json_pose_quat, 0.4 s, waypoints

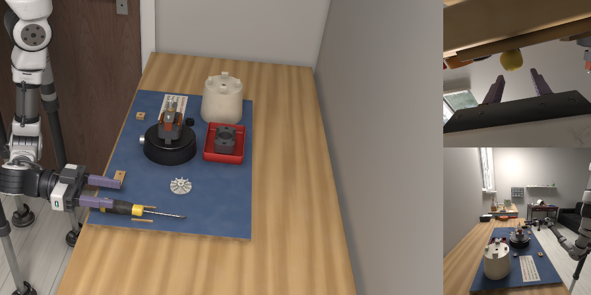R 645 -257 69, 95 32 -6, -32 95 0, 55. Base. Camera 1122 -901 827, -26 75 -61, 92 38 8
{"arm": {"position": [0.645, -0.257, 0.069], "rotation": [0.678, -0.120, 0.717, 0.110], "gripper": 0.055}, "base": [0.000, 0.000, 0.000]}

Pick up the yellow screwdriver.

{"arm": {"position": [0.645, -0.257, 0.065], "rotation": [0.677, -0.120, 0.718, 0.110]}}
